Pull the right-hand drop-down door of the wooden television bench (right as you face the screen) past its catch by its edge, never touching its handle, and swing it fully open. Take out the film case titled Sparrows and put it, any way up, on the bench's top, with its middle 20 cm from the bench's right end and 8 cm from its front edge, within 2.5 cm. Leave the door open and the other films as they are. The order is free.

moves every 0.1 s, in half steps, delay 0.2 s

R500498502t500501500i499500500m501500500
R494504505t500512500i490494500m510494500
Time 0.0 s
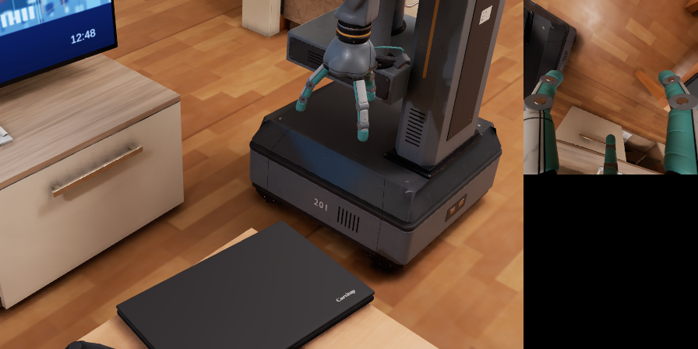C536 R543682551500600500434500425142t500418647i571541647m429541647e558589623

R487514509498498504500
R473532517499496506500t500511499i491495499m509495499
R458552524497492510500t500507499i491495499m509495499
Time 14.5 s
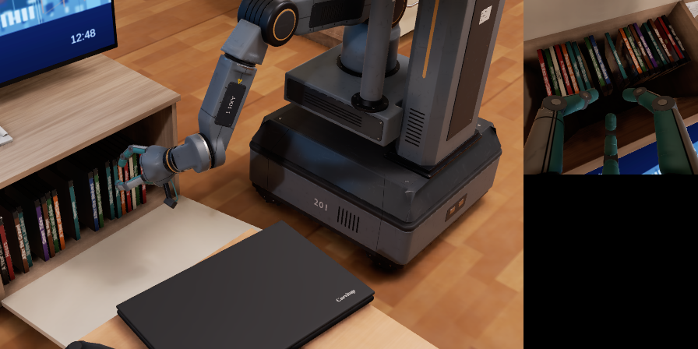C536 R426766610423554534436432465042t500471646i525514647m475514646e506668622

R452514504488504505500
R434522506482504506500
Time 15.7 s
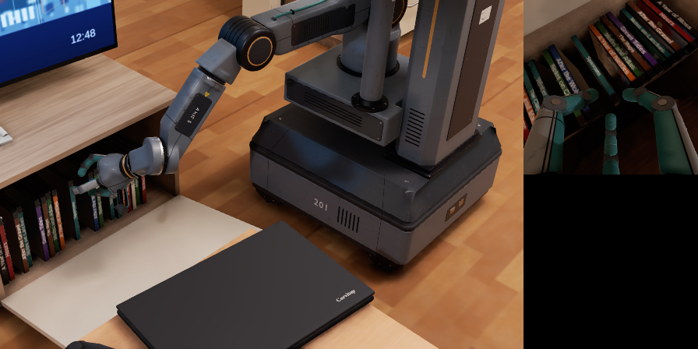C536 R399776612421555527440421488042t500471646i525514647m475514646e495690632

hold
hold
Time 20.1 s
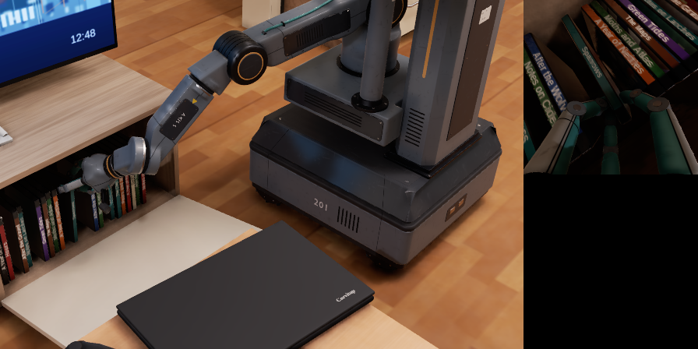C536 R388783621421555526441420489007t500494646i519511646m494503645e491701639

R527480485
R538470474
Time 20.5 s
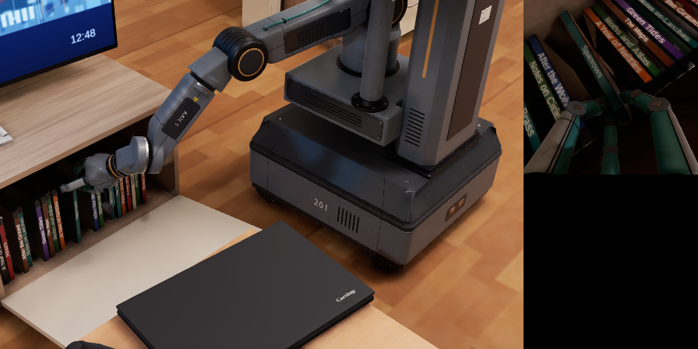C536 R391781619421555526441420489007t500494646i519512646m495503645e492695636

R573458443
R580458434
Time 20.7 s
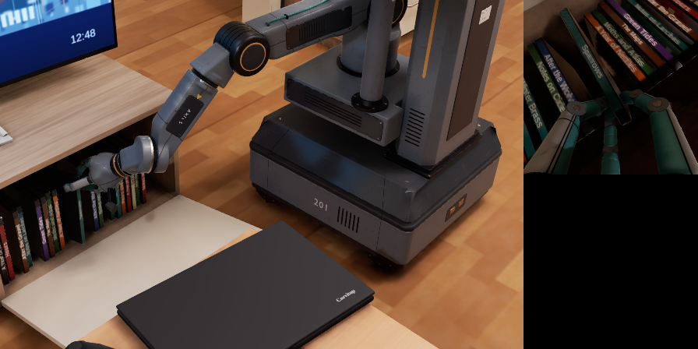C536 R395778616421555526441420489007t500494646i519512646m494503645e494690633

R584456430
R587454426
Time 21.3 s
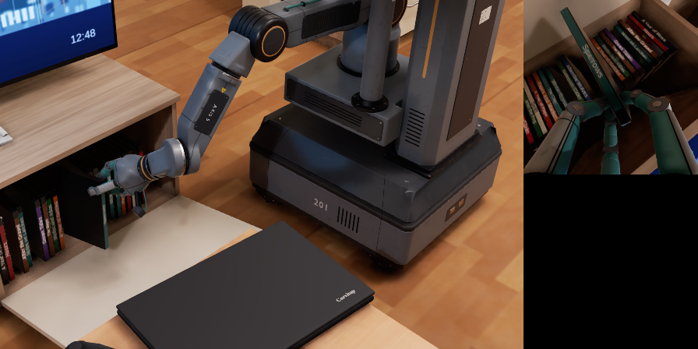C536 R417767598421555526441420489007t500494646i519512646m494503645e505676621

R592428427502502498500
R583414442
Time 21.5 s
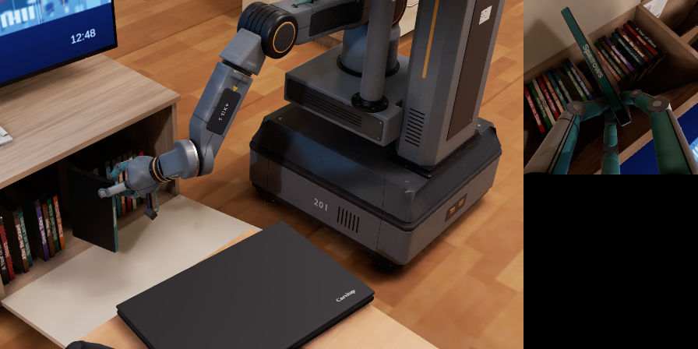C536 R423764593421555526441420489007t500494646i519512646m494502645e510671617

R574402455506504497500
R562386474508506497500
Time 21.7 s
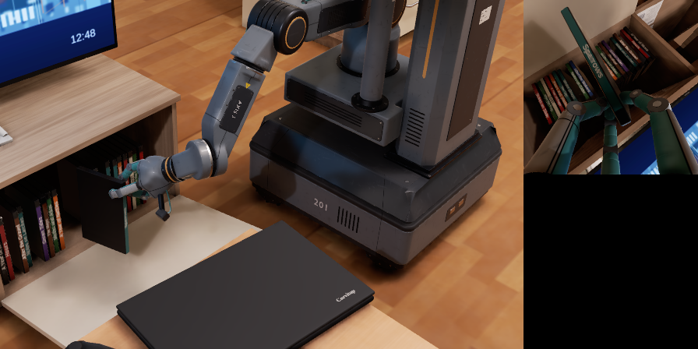C536 R430758587421555526441420488007t500494646i519512646m494502645e515666615

R551376491508508495500
R541366508510508495500
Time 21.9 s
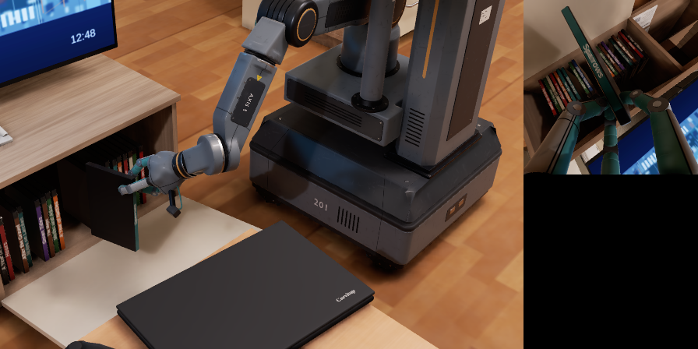C536 R436750584421555527440421488007t500494646i518512646m494502645e520660613

R532362521510508495500
R525360530512508495500
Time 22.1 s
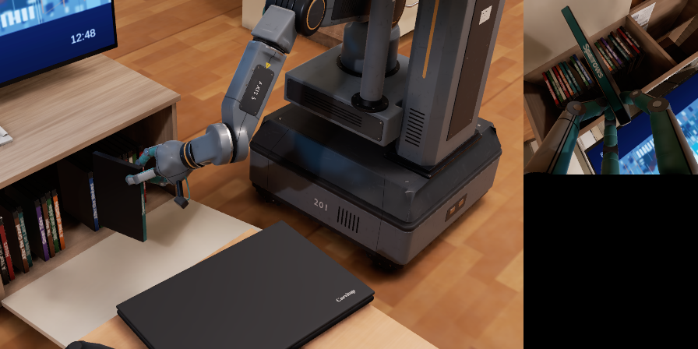C536 R440741583423556530439422487007t500494646i518512646m494502645e523652614

R519358536512510495500
R514360543512510495500
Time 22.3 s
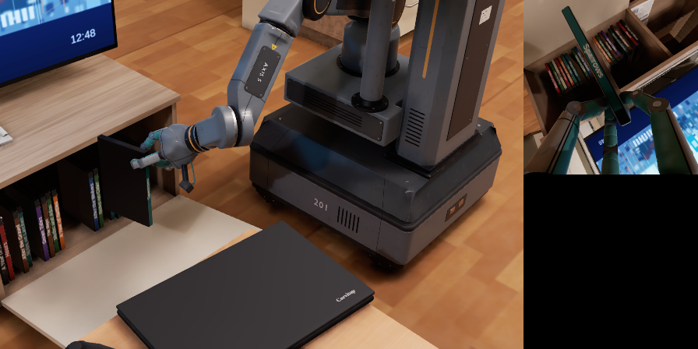C536 R443730585424556533438423486007t500494646i518512646m494502645e525644617

R509366549512510495500
R498376560512510495500
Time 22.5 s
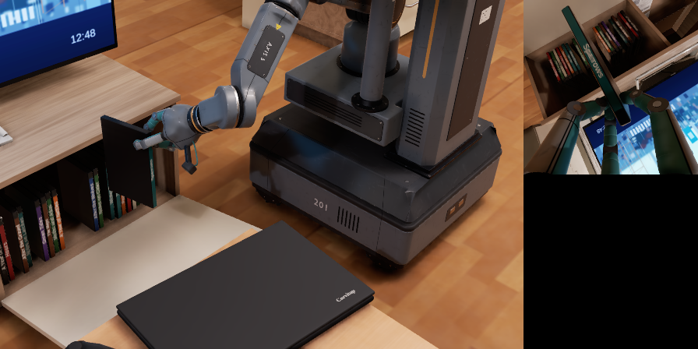C536 R445719587425556536436424485007t500494646i518512646m494502645e527637620

R485386572514510495500
R468404583512510495500
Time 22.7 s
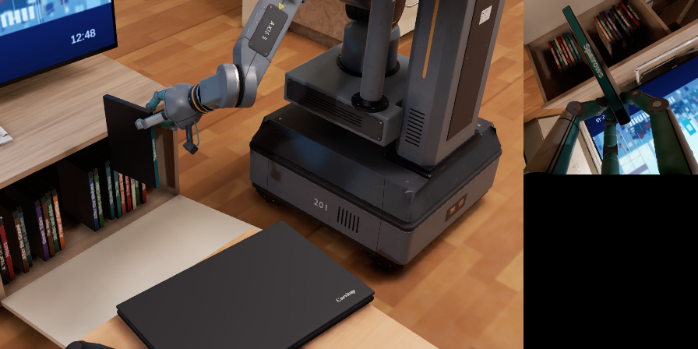C536 R445706592428556541434426484007t500494646i518512646m494502645e528631624

R455424595512508495500
R441446602510506497500
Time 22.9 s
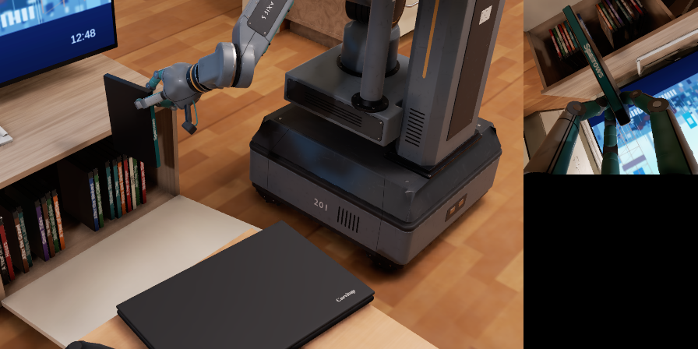C536 R444700597429555543433427484007t500494646i518512646m494502645e528627628

R433462605508506497500
R425480603
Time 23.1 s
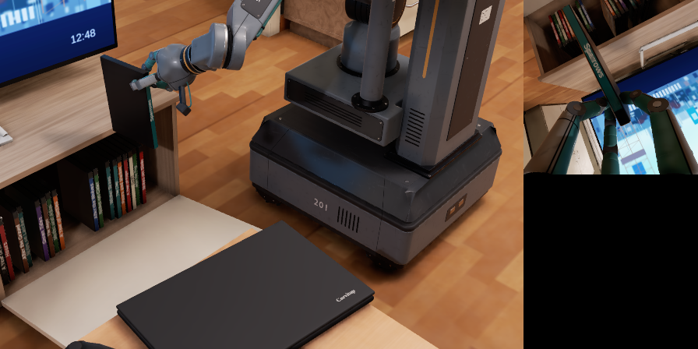C536 R440694604431555547432429483007t500494646i518512646m494502645e526624632

R423494600
R424506593
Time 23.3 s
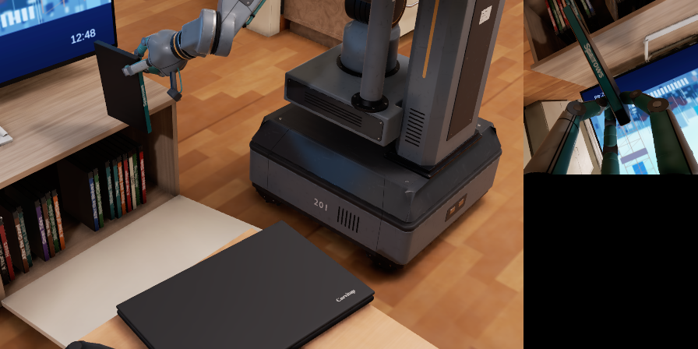C536 R433691615432555549431430483007t500494646i518512646m494502645e523622637

R431512583
R444518565
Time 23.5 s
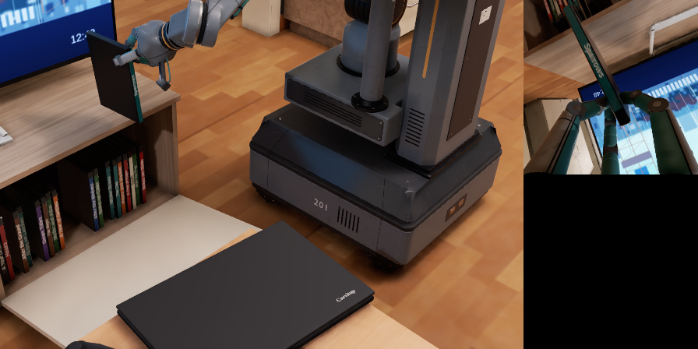C536 R427691622433555550431430483007t500494646i518512646m494502645e520622640

R456520548
R471518533
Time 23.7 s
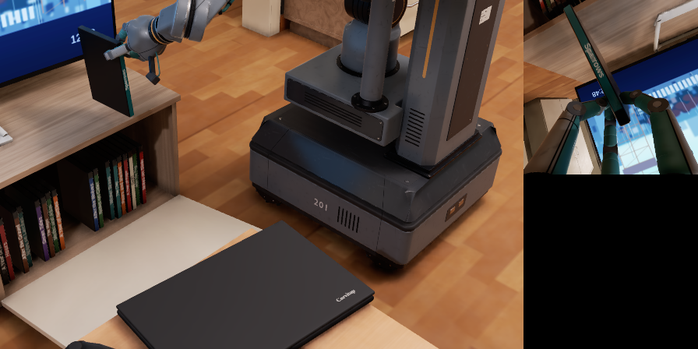C536 R423692627433555550431430483007t500494646i518512646m494502645e517622643

R482514520
R491508511
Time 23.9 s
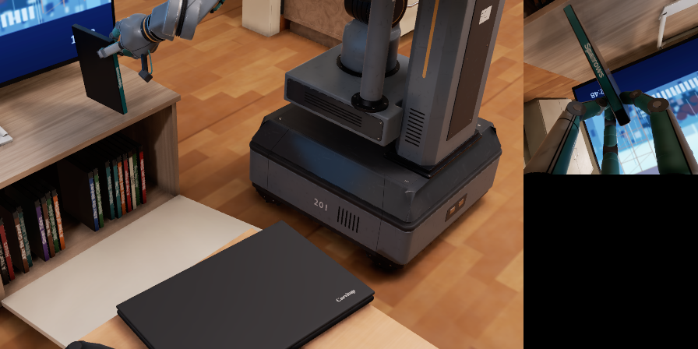C536 R419694631433555550431430483007t500494646i518512646m494502645e515623644

hold
hold
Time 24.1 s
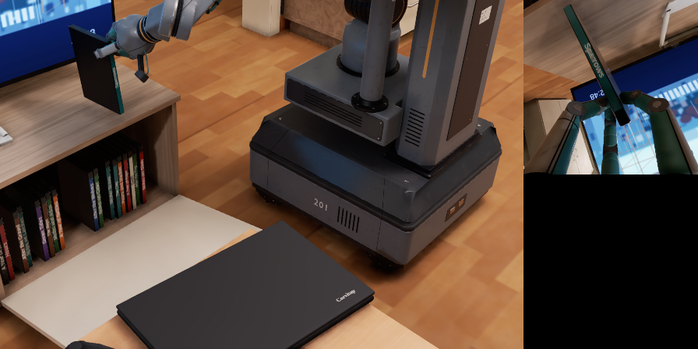C536 R418695632432555550431430483007t500494646i518512646m494502645e514624644

hold
hold
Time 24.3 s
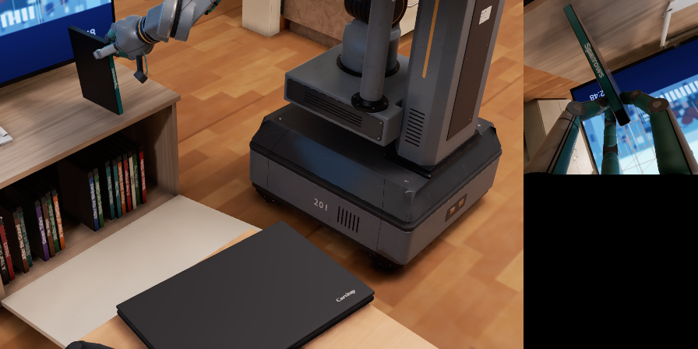C536 R418696632432555550431430483007t500494646i518512646m494502645e514624645

R502500500498500502500
R500504500496500504500
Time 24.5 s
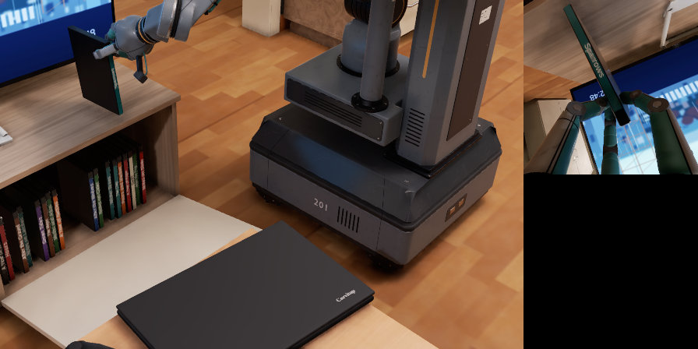C536 R418696633432555550431430483007t500494646i518512646m494502645e514624645

R500510500495500507500
R500512500493500507500
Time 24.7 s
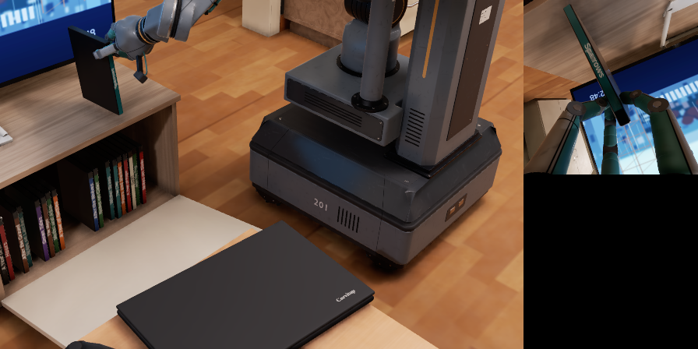C536 R418696632432554549431429483007t500494646i518512646m494502645e514624645

R500514500
R500512500494500505500
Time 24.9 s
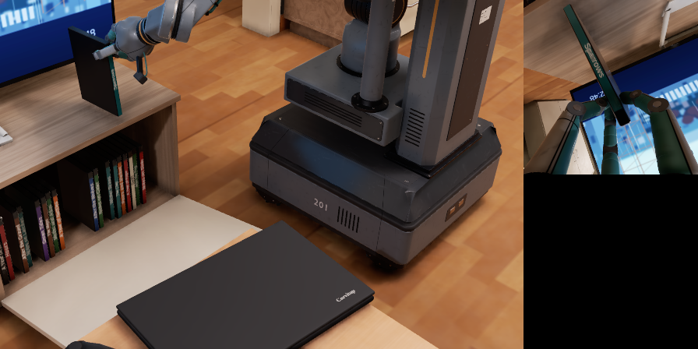C536 R418697632431554548433428484007t500494646i518512646m494502645e514624645

R500514500
R502514502
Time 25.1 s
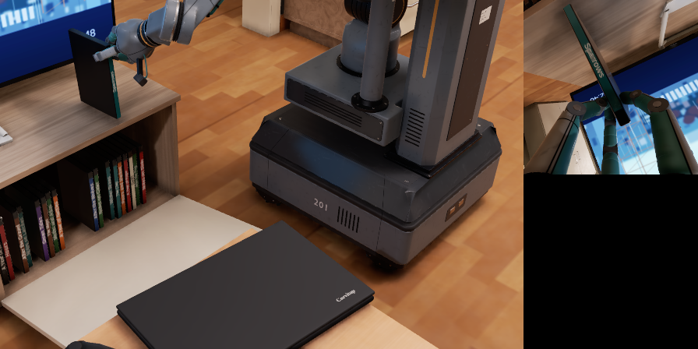C536 R417698632431554548433427485007t500494646i518512646m494502645e514624644

R502512502498498502500
R500512500
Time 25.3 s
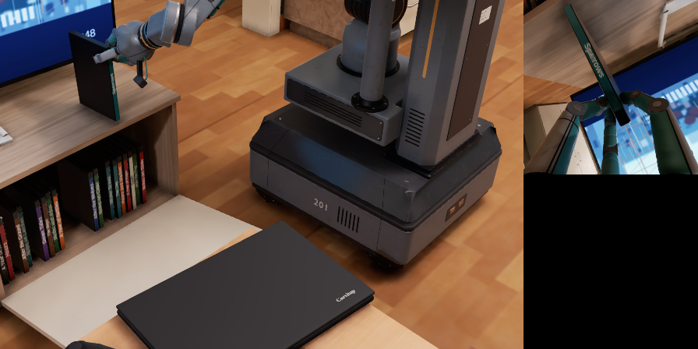C536 R417699632430554547434426486007t500494646i518512646m494502645e514624644

R500512500
R500512500
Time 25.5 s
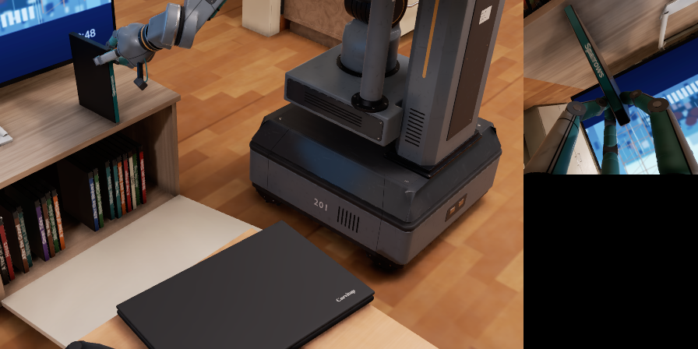C536 R418701632430554547434426486007t500494646i518512646m494502645e514624644

R500498502
R500496502
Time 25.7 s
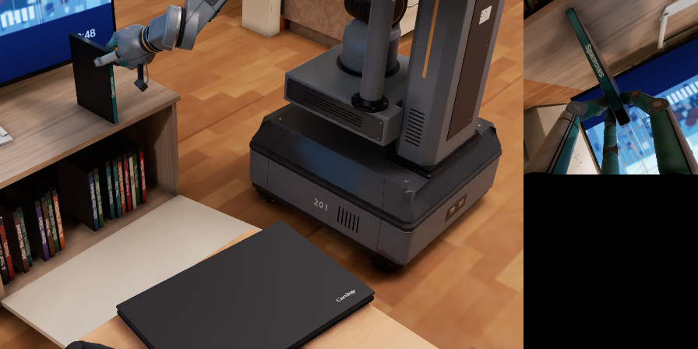C536 R417701632429553546435426486007t500494646i518513646m494503645e514624644

hold
hold
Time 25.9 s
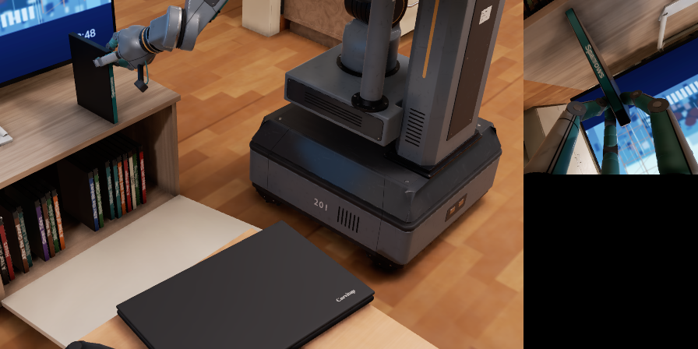C536 R417701632429553546435426486007t500494646i518513646m494502645e514624644

hold
hold
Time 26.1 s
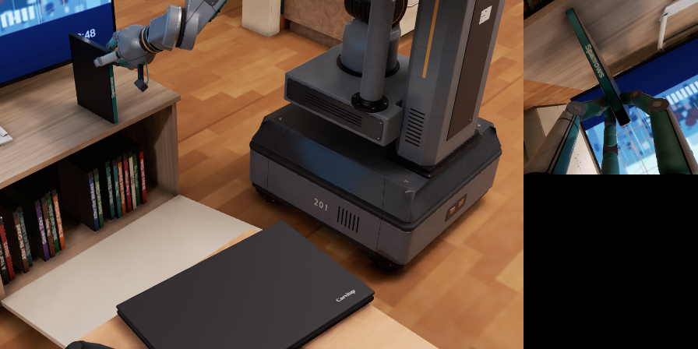C536 R417701632429554546434426486007t500494646i518513646m494502645e514624644

Rt500516490i479486488m519490486
Rt500505498i494496498m506497497
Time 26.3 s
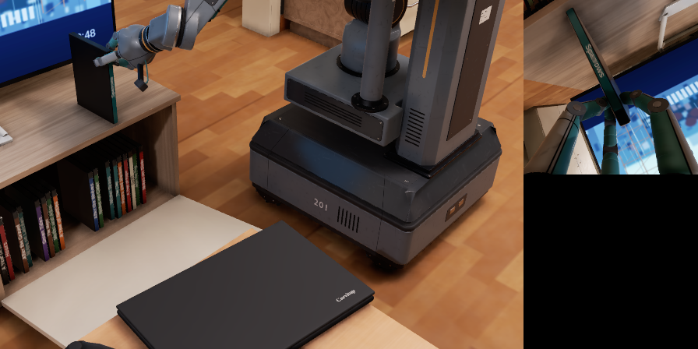C536 R417701632429554546434426486007t500494646i518513646m494502645e514624644

Rt500499500i501501500m499501500
Rt500497500i503502500m497502500
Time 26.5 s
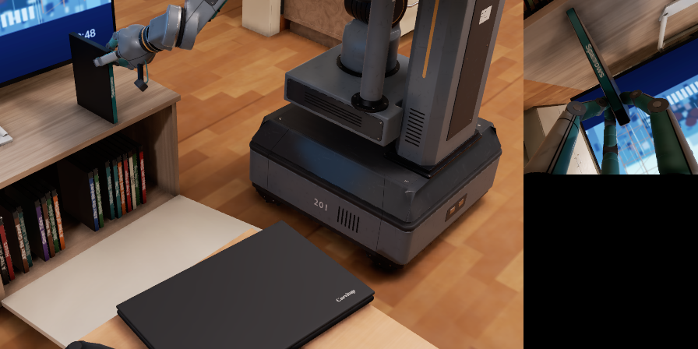C536 R417701632429554546434426486007t500494646i518513646m494502645e514624644

Rt500494500i504502500m495503500
Rt500482500i516508499m483510500
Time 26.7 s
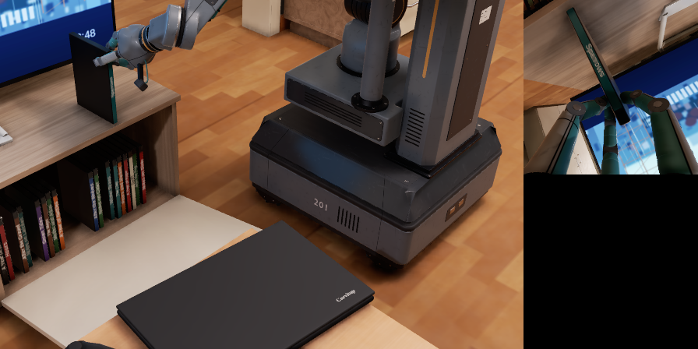C536 R417701632429554546434426486010t500492647i520514647m493503646e514624644

Rt500482500i516507500m483510501
Rt500484500i509504500m486509501
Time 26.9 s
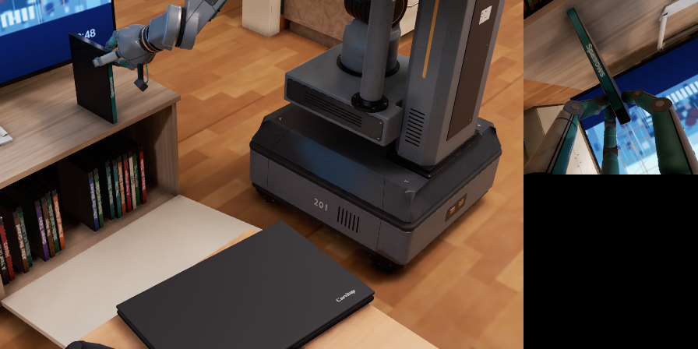C536 R417701632429554546434426486016t500489647i522515646m490505646e514624644

Ri499499501
Ri494496500
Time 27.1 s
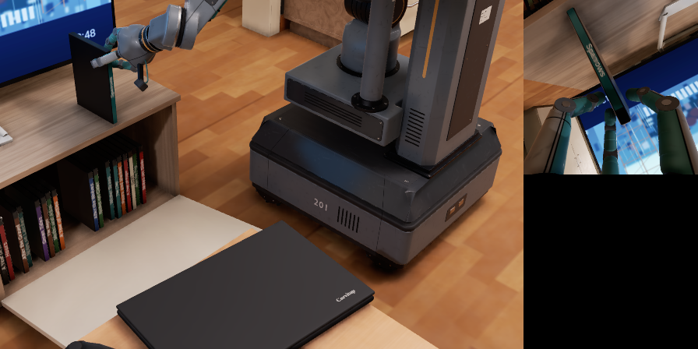C536 R417701632429554546434426486043t500475647i533520646m479512646e514624644

R502498500t500491500i500499500m492505500
R506496497t500480500i513507500m482510500
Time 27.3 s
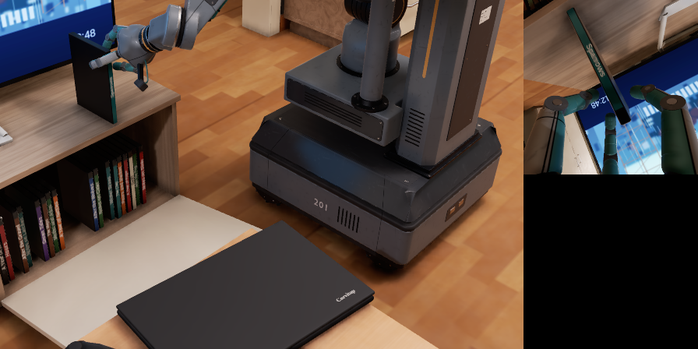C536 R417701632429554546434426486048t500471647i533520647m475514647e514624644

R511492493t500479500i515508500m481511500
R519486484
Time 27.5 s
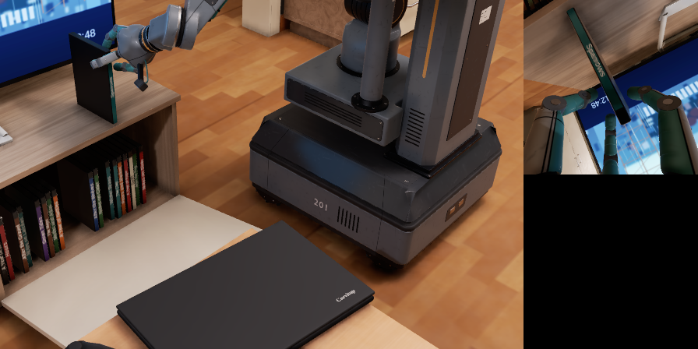C536 R417701632429554546434426486053t500466647i531518647m471516647e514624644

R528480477
R539474468
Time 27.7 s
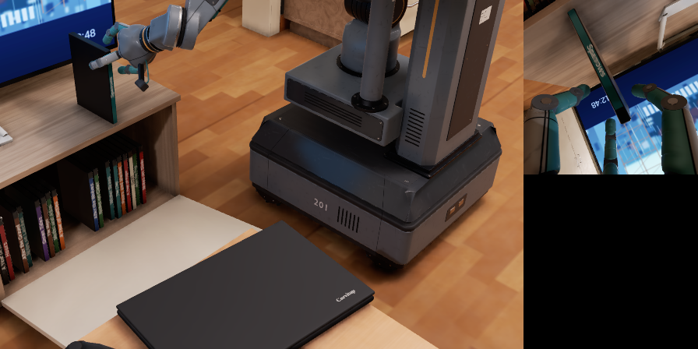C536 R419700631429554546434426486084t500450647i543525647m457525647e515624644

R553468461
R566460454
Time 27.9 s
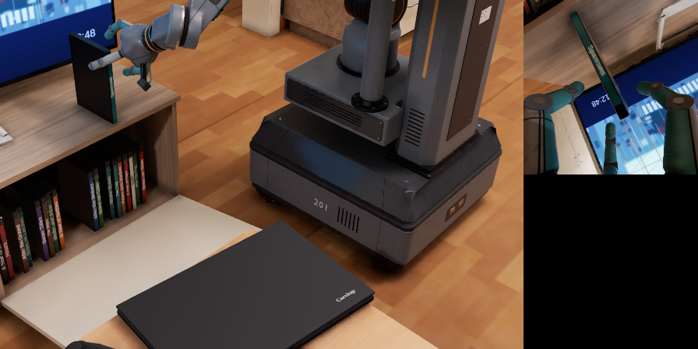C536 R421699629429554546435426486087t500448647i545526647m455526647e517622643

R580454448
R592450447
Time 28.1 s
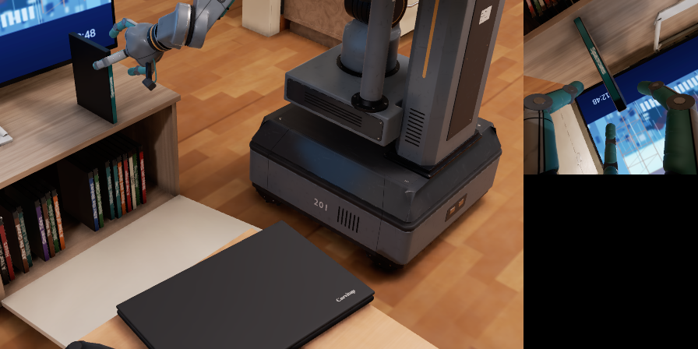C536 R425697626429554546435426486088t500448647i545526647m455526647e520621642

R597448447500502500500
R592452451
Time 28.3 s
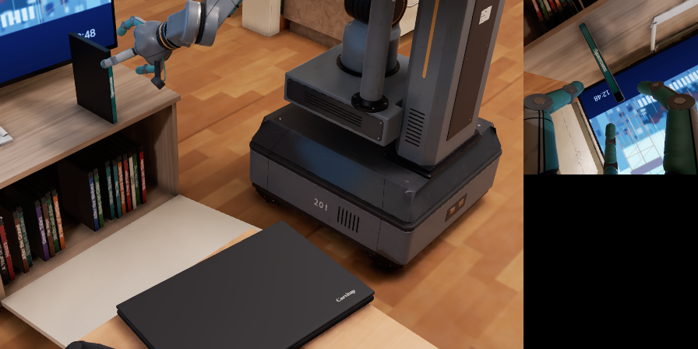C536 R433692621429554546435426486088t500448647i545526647m455526647e525618641

R580458458
R561468468
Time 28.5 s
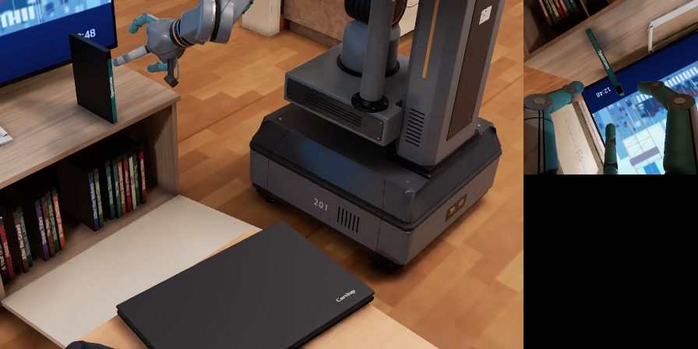C536 R439689618429553546435426486088t500448647i545526647m455526647e530615640

R544476478
R527486487
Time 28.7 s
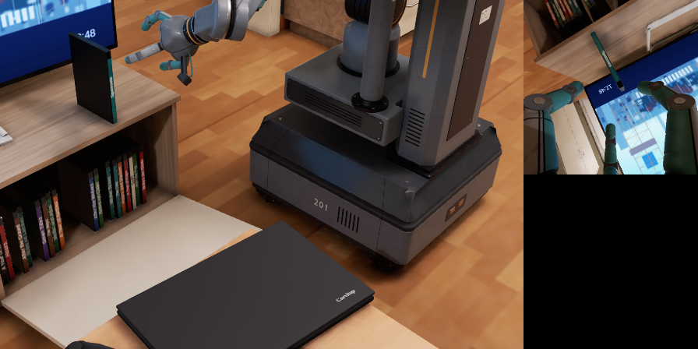C536 R445686614429553546435426486088t500448647i545526647m455526647e533614640

hold
hold
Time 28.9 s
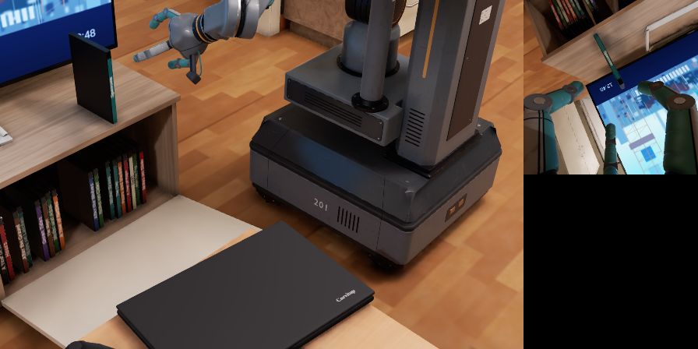C536 R449684613429554546435426486088t500448647i545526647m455526647e535613639

hold
hold
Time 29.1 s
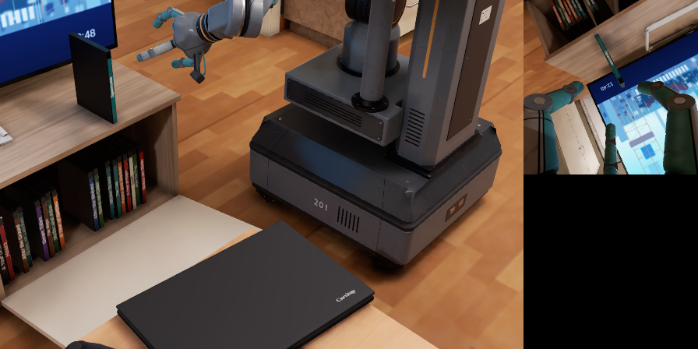C536 R450684612429553547435426486088t500448647i545526647m455526647e535613639

hold
hold
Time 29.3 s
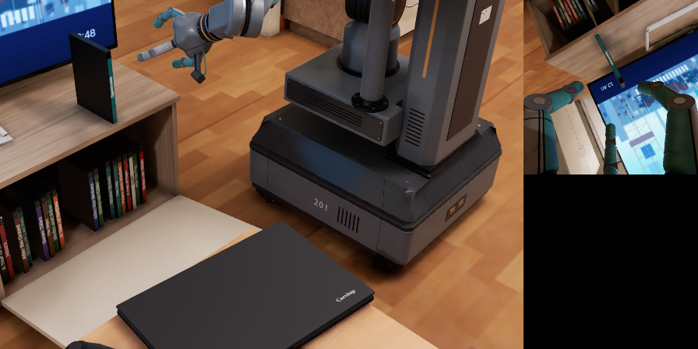C536 R450684612430554547435426486088t500448647i545526647m455526647e535613639

hold
hold
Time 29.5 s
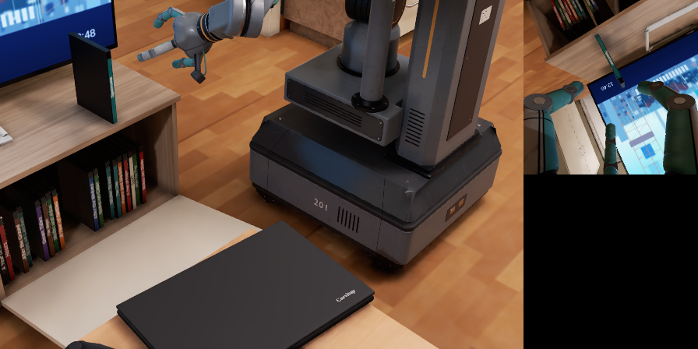C536 R450684612430554547434426486088t500448647i545526647m455526647e535613639

hold
hold
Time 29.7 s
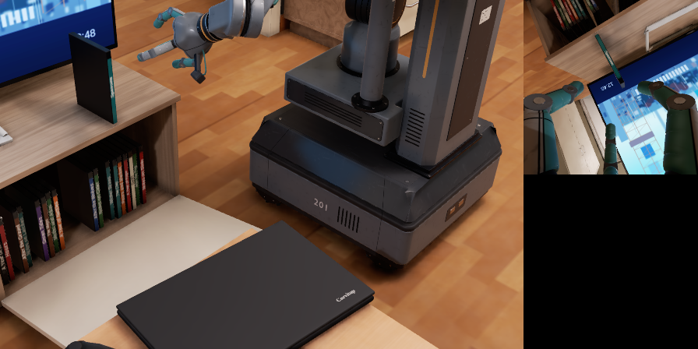C536 R450684612430554547434426486088t500448647i545526647m455526647e535613639

hold
hold
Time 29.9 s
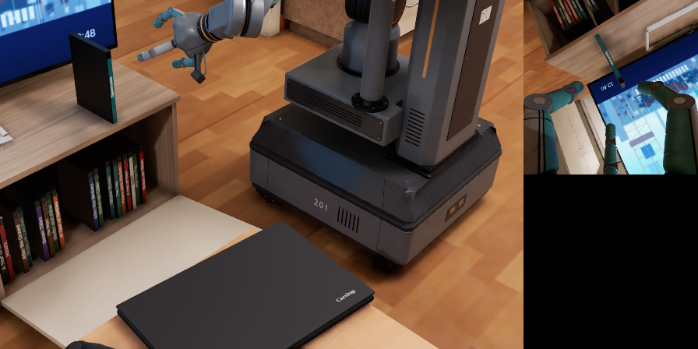C536 R450684612430554547434426486088t500448647i545526647m455526647e535613639

hold
hold
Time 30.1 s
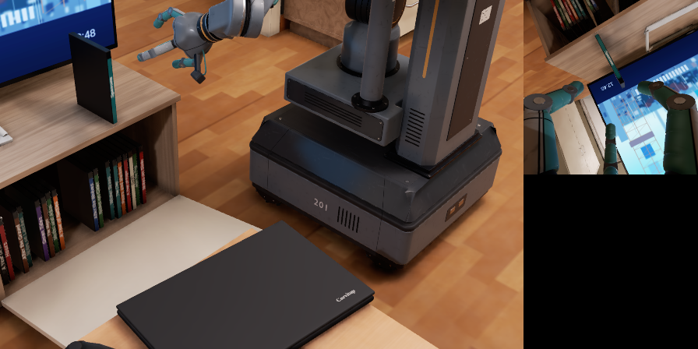C536 R450684612430554547434426486088t500448647i545526647m455526647e535613639

hold
hold
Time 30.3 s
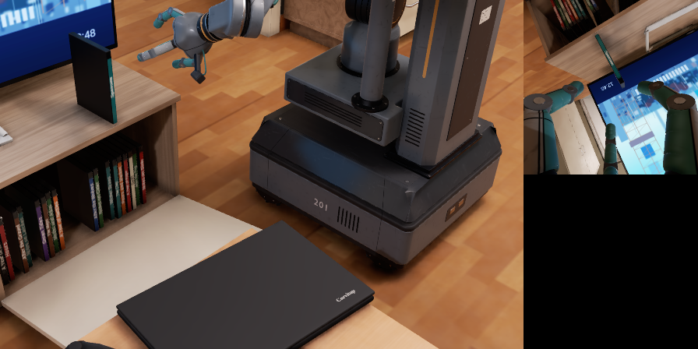C536 R450684612430554547434426486088t500448647i545526647m455526647e535613639

hold
hold
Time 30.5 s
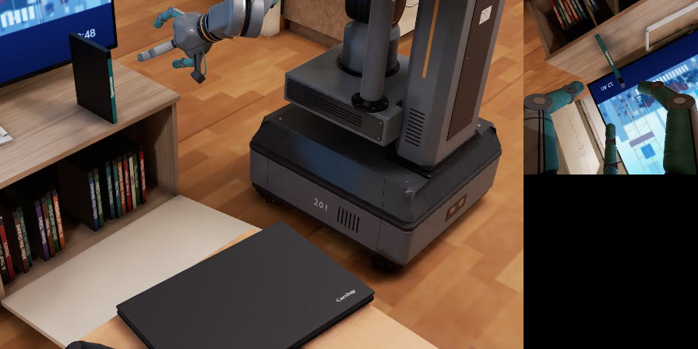C536 R450684612430554547434426486088t500448647i545526647m455526647e535613639

done
